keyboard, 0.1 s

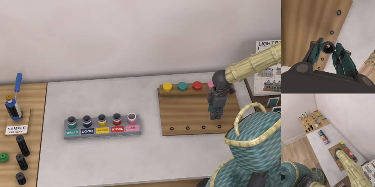R 353 1430 1142, 1 100 0, 9 0 -100, 39. Base. Camera 1551, 0 75 66, 100 0 0

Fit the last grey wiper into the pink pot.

> a23 r1 w1 x3
